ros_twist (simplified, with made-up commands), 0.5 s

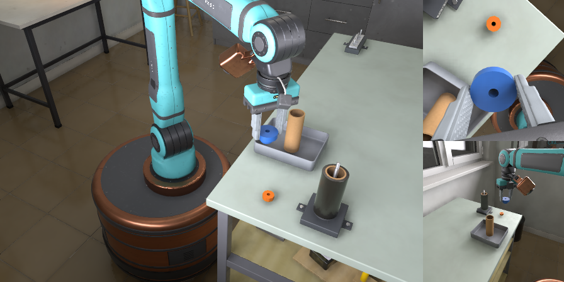R 496 -311 164, 0 0 -100, -73 -68 0, 48. Camera 643 -1002 686, -30 72 -62, 93 38 -1

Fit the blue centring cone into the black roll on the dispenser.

twist: {linear: {x: 0.184, y: -0.064, z: 0.088}, angular: {x: -0.01, y: 0.00, z: 0.06}}
gripper: {position: 0.040}
